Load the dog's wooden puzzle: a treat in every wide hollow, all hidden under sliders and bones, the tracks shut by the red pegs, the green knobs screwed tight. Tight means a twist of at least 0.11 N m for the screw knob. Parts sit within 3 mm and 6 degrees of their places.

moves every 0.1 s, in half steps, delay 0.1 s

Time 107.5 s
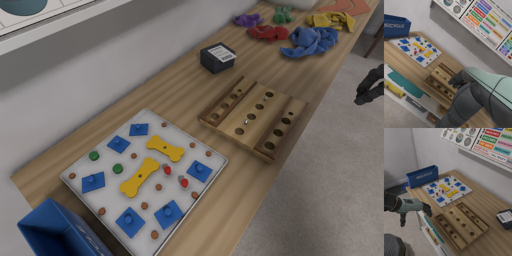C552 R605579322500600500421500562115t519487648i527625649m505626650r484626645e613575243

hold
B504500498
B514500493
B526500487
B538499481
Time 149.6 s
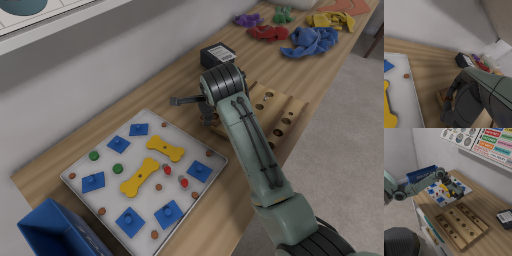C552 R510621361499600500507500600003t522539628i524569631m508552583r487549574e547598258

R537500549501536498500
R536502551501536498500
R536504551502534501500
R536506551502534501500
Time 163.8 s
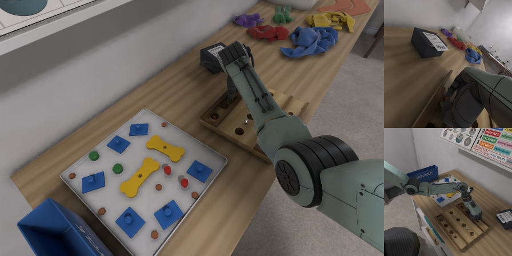C552 R540636399500600499556501583003t523539629i524570631m508552583r487550574e548577289

hold
R501502498
hold
hold
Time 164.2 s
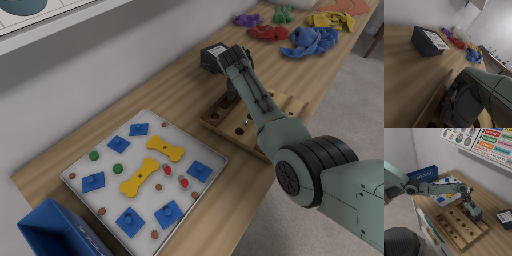C552 R540637399500600500556501583003t523539629i524570631m508552583r487550574e548577289

Rt500502499
Rt500501500i500499500
Rt500499500i500501500
hold
Rt500498500i500502500
Rt500496500i499506500m500500503r500499503
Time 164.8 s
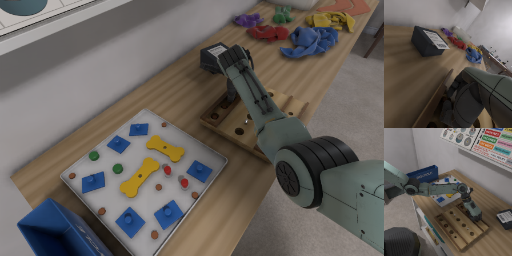C552 R540637399500600500556501583003t523538629i524570631m508552583r487550574e548577289

Rt500495500i499508499r500499504
Rt500497500r500499505
Rt500499500i500503500m500500503
hold
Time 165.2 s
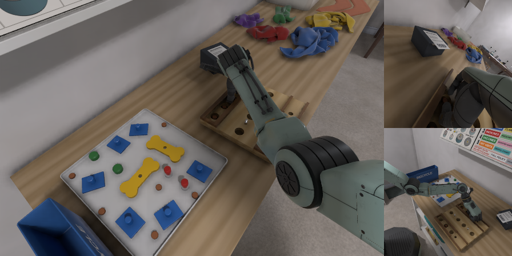C552 R540637399500600500556501583012t523534629i523578630m508552586r487548578e548577289

Rm500500503r500500501
hold
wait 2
R498496499
R499482498
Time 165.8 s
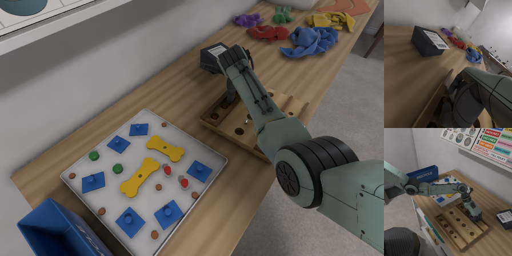C552 R540637399500600500556501583012t522534629i524578631m508552589r487548580e548577289

R494466492
R481452476502496501500
R470446459501490498500
R463456451501478498500
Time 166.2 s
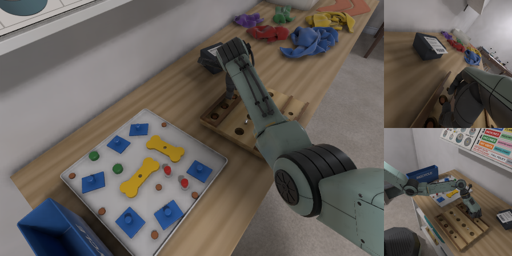C552 R537629396500600501554500584012t522534629i524578631m508552589r487548580e548579286

R461472450500468500500
R465488453498464501500
R466494456498464501500
R464496455498462499500
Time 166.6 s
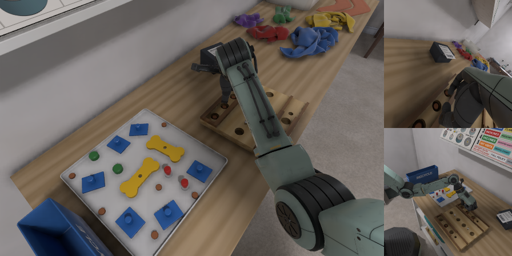C552 R529623385500600501534499594012t522534629i524578631m508552589r487548580e548588276

R465498453498462499500
R465498453500464500500
R467500454499464502500
R466500456498464501500
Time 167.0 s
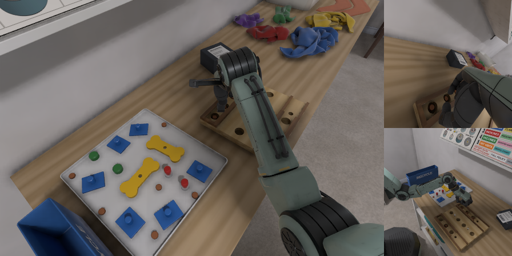C552 R521623375501600501506499600012t522534629i524578631m508552589r487548580e549594268

R466500456498464499500
R466502456500462500500
R466500456499462502500
R467500454498464501500
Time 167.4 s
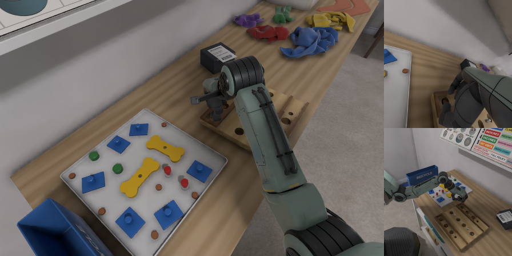C552 R513623365501600501478499597012t522534629i524578631m508552589r487548580e551597262

R465500453498464501500
R464502455498464501500
R466500456499464502500
R467502454500464500500
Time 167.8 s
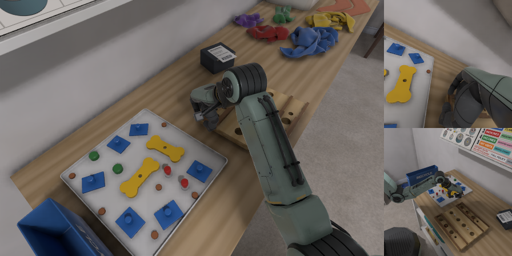C552 R506623355500600501452500588012t522534629i524578631m508552589r487548580e552600257

R467500454498464499500
R466500456498464501500
R466500456498462501500
R466502456498462499500
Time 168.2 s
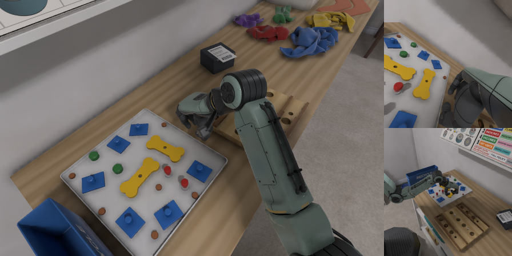C552 R498623345500600501430499571012t522534629i524578631m508552589r487548580e552601254

R464500455498464499500
R466500456498464501500
R466500456499464502500
R467502454499464502500
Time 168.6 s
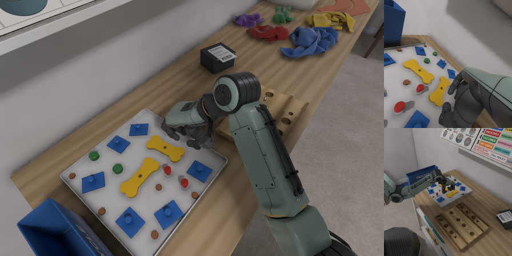C552 R490623335500600501412500548012t522534629i524578631m508552589r487548580e551601253

R466502456498464499500
R466502456498464499500
R464502455498464499500
R465506453498464499500
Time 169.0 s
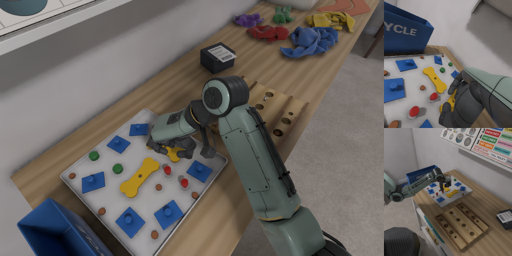C552 R483623325500600501403500522012t522534629i524578631m508552589r487548580e549601253

R465508453498464501500
R465514453499470502500
R463520453500478500500
R472522464498488499500
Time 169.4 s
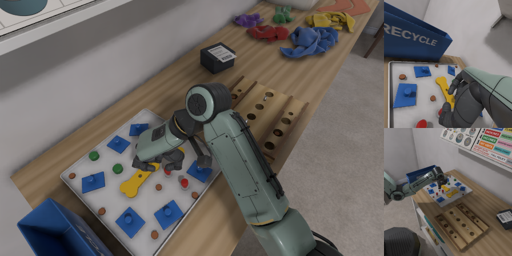C552 R475626315500600501400500498012t522534629i524578631m508552589r487548580e546601252

R487520480
R496512493
hold
hold
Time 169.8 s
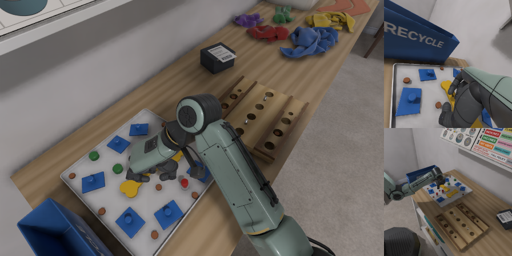C552 R472629311500600500400500494012t522534629i524578631m508552589r487548580e545601250

hold
hold
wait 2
R500518500
R502536501
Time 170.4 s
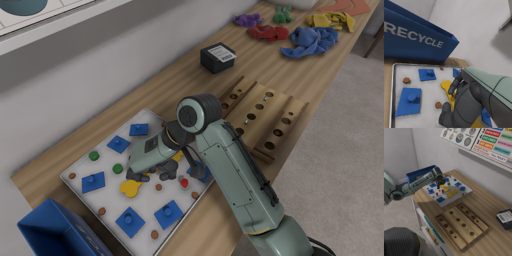C552 R472629311500600500400500495012t522534629i524578631m508552589r487548580e545601250

R502548499
R500550500501500502500
R500540500
R500524500
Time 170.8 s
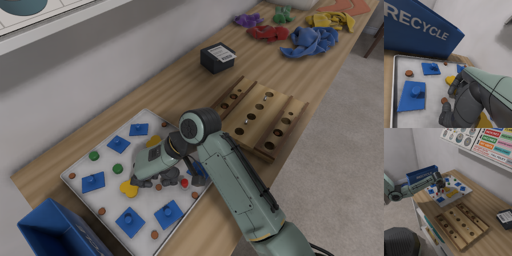C552 R472640311500600500400500495012t522534629i524578631m508552589r487548580e547602248

R500510500
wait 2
Rt500502500i500498500
Rt500505500i500495500
Ri500495500
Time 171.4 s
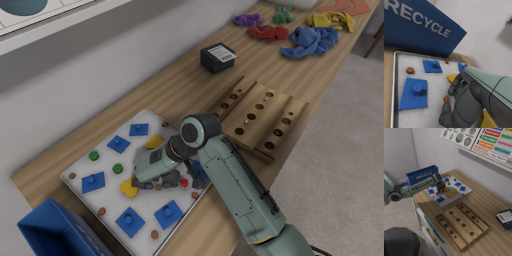C552 R472642311499600500400499495011t522534629i524578631m508552589r487548580e548603247

Ri501495500
Ri501495500
Rt500501500i501495500
Rt499502500i500495500
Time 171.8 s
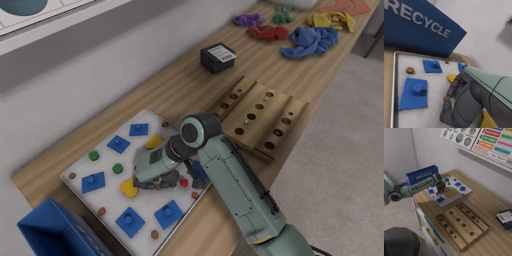C552 R472642311499600500400499495004t523539629i524572631m508552589r487548580e548603247

Rt500499499i500499499m500500499r500500499
Ri500499498m500500497r500500497
Rt501502499i501497498m500500496r500500496
Ri500497499
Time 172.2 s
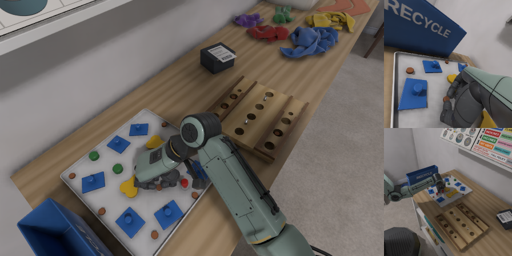C552 R472642311499600500400499495003t522538628i524570630m508552588r487548579e548603247

Rt500503500m500500497r500501497
Rm500501497
hold
hold
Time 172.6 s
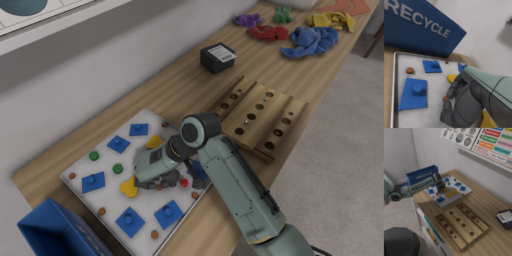C552 R472642311499600500400499495003t522539629i524569630m508552584r487549574e548603247

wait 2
R500500500
R500496500
R500490500
R500476500
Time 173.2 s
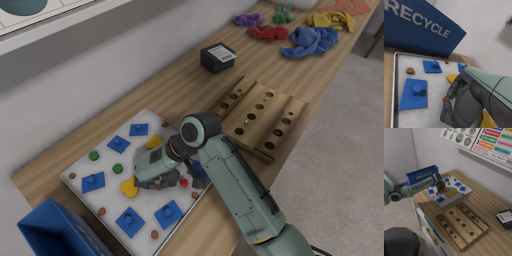C552 R472641311499600500400499495003t522539629i524569630m508553583r487549574e548603247

R502462501
R515440504
R530424510500504500500
R545436516498514499500
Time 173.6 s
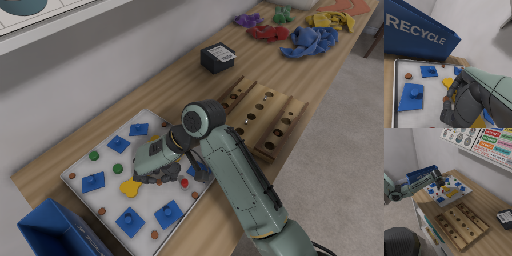C552 R474631312499600501400499495003t522539629i524569631m508553583r487549574e547602248

R557462519498526499500
R557478519499534498500
R553488518499536498500
R553492518500536500500
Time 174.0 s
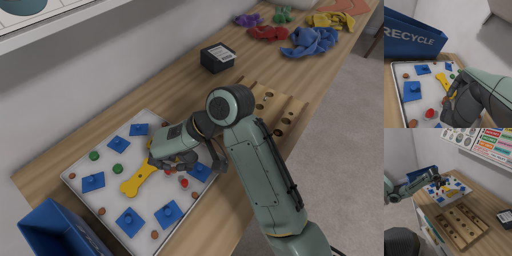C552 R486622316499600500401499516003t522539629i524569631m508553583r487549574e551603248

R553496518500538500500
R553498518501538498500
R553500520501536498500
R551500520500536500500
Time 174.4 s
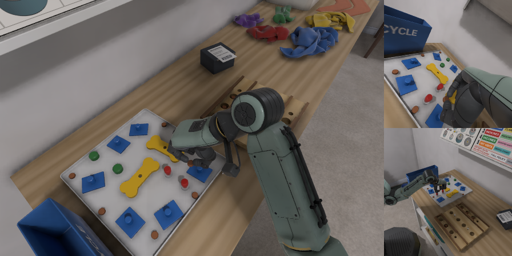C552 R498621320499600500410499543003t522539629i524569631m508553583r487549574e556605242

R551500518500536500500
R553500518501536498500
R553500518501536498500
R551500518501536498500
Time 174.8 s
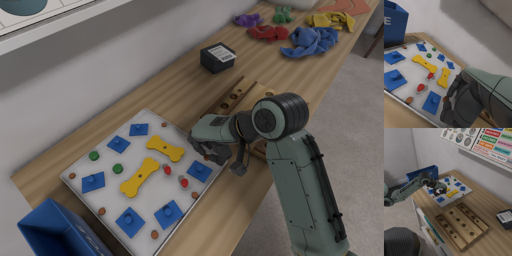C552 R509621324499600500425499566003t522539629i524569631m508553583r487549574e560607238

R551502518501538498500
R551500518501538498500
R553500518500536500500
R553500520500536500500
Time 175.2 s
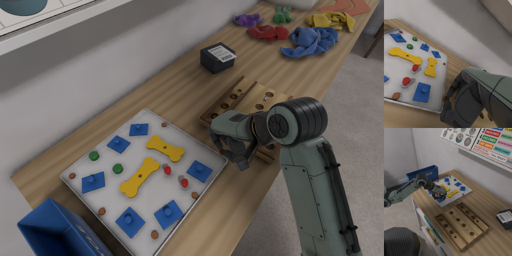C552 R521621328499600500447500585003t522539629i524569631m508553583r487549574e562608234

R551500520501536498500
R551500518501536498500
R551500518501536498500
R551502518501536498500
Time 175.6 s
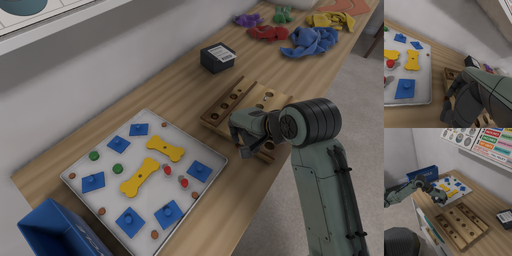C552 R532621332499600500472500596003t522539629i524569631m508553583r487549574e563608232

R551502518501536498500
R551504518500536500500
R553504520500538500500
R553506520501538498500
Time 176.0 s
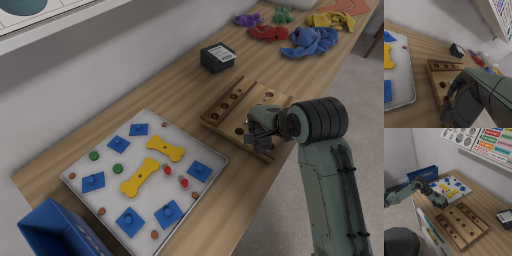C552 R544622336499600500499500600003t522539629i524569631m508553583r487549574e564608232

R551508518501536498500
R553516518501530498500
R553522520501522498500
R538522514501512498500
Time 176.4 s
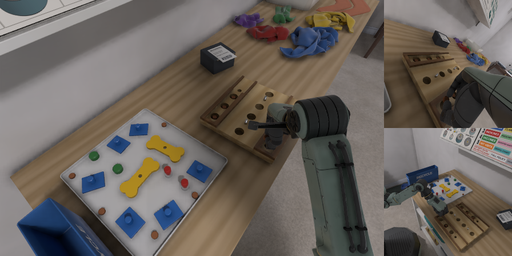C552 R556625340499600500524500597003t522539629i524569631m508553583r487549574e564608234

R521518508
R508510502500502500500
hold
R498500499501500498500
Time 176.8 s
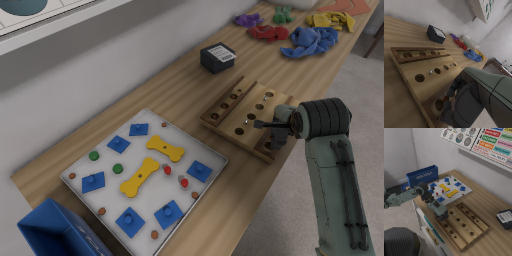C552 R560628341499600500528500596003t522539629i524569631m508553583r487549574e565608234

hold
R500500500
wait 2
R501510498
R502522499
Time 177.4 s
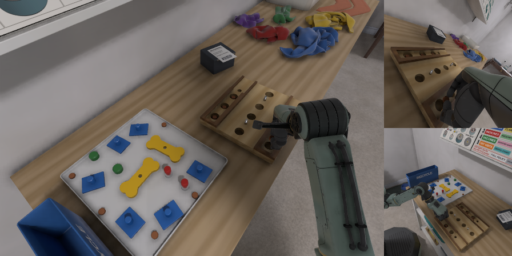C552 R560628341500600500528500596003t522539629i524569631m508553583r487549574e565608234

R502526499
R501526498
R501522498
R500512500
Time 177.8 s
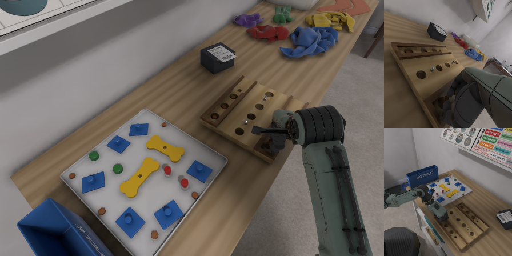C552 R560633341500600500528500596003t522539629i524569631m508553583r487549574e565608232

R500504500
hold
hold
hold
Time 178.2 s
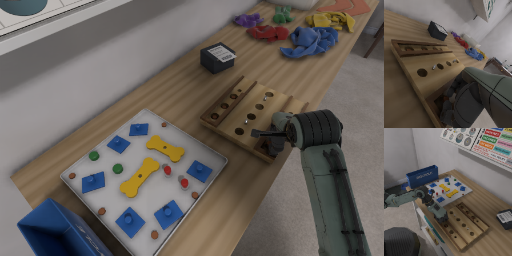C552 R560635341500600500528500596003t522539629i524569631m508553583r487549574e565608231

Rt500501499i500499500
Rt500501500i500499500
Rt500499500i500501500
hold
Rt500498500i500502500
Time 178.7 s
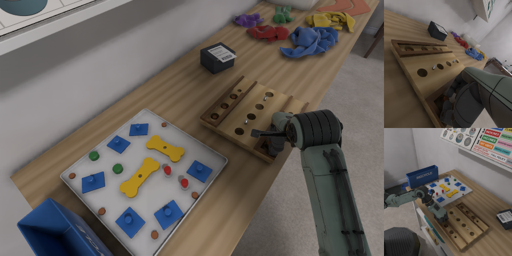C552 R560635341500600500528500596003t522539629i524569631m508553583r487549574e565608231

Rt500496500i499506500m500500502r500500502
Rt500495501i499508500m500500503r500499504
Rt500497500r500499504
Rt500499500m500500503r500499503
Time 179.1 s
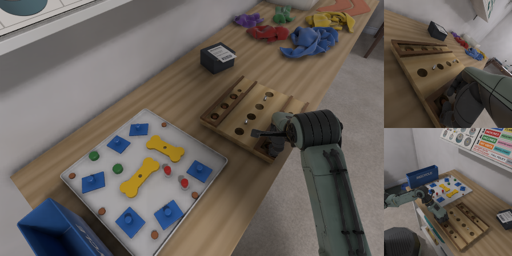C552 R560635341500600500528500596009t522535629i524575631m508553584r487549576e565608231

Rm500500503r500500502
hold
Rm500500502
Rm500500502
hold
R498492501
R496478501
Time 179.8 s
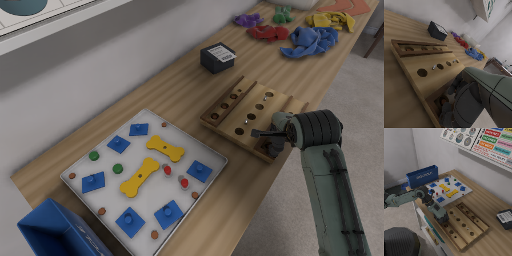C552 R560635341500600500528500596012t522534629i523578631m508553589r487549579e565608231

R480464507500498500500
R455454515499492502500
R434456522498482499500
R423468525498472499500
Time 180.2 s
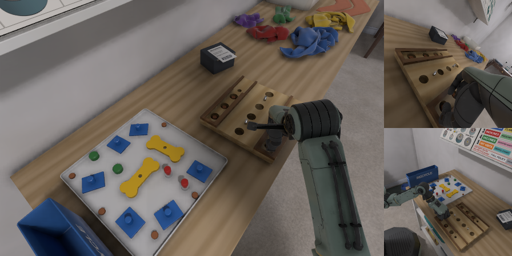C552 R555628343499600500526500597012t522534629i523578631m508553590r487549579e564608235

R419482526500468500500
R419490526499466502500
R417496525499464502500
R419498526501466502500
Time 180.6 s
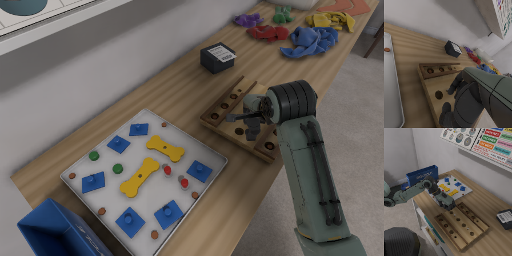C552 R538623348500600499503501600012t522534629i523578631m508553590r487549579e560605244

R419500526501466502500
R416500527501464502500
R416500527501466502500
R417500525501466502500
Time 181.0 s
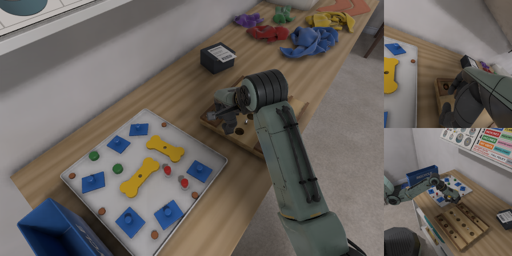C552 R520623354500600500476500597012t522534629i523578631m508553590r487549579e555602252

R419500526500466500500
R416500527500466500500
R416500527501466502500
R417502525501464504500
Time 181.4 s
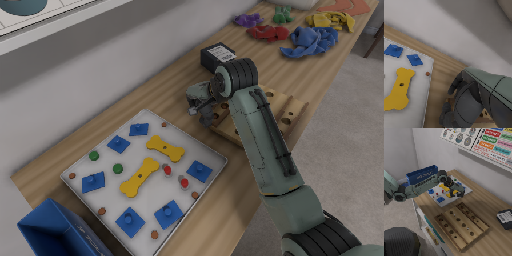C552 R501623360501600499452501588012t522534629i523578631m508553590r487549579e549597262

R419504526501466502500
R418508528501466502500
R425514526501472502500
R436520522501480502500
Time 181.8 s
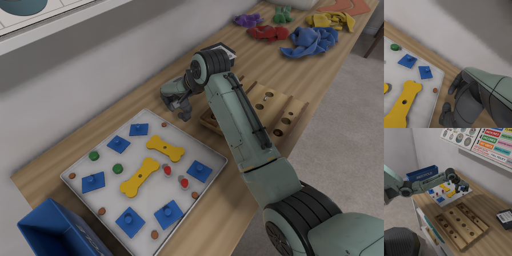C552 R483624366501600499431501572012t522534629i523578631m508553590r487549579e541589272

R453522514501490502500
R473520507501496502500
R491514504
R498506501
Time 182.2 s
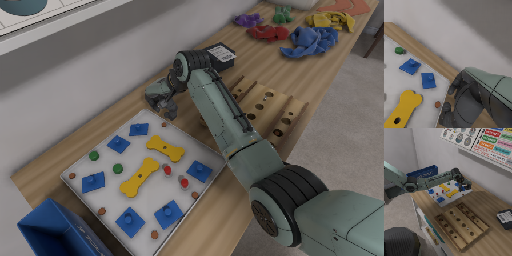C552 R472628370500600500424501565012t522534629i523578631m508553590r487549579e536583278

hold
hold
hold
hold
hold
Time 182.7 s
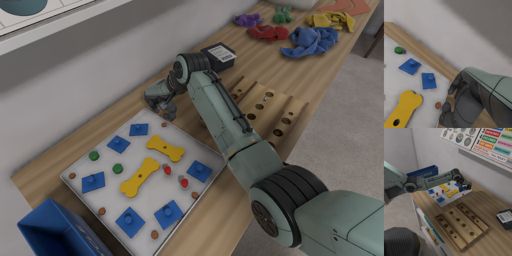C552 R472629370499600500424500565012t522534629i523578631m508553590r487549579e536583278

hold
R500518500
R502536501
R502550501
R500552500501502498500
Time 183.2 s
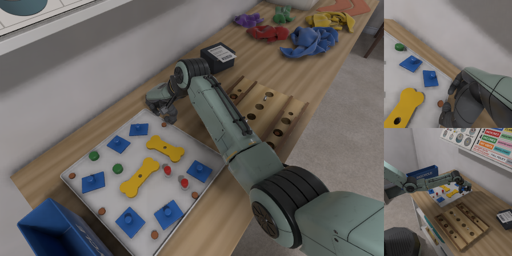C552 R472634370500600500424500565012t522534629i523578631m508553590r487549579e537583277

R501540498
R501524498
R500510500
R500504500
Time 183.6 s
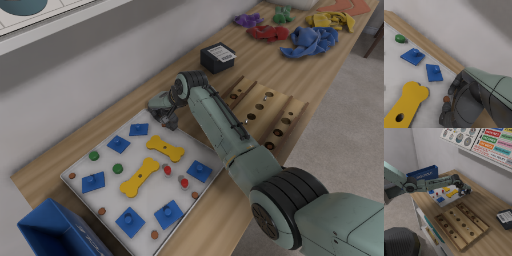C552 R472642370500600500425500566012t522534629i523578631m508553590r487549579e537584277

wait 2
Rt500502500i500498500
Rt500505500i500495500
hold
Ri501495500
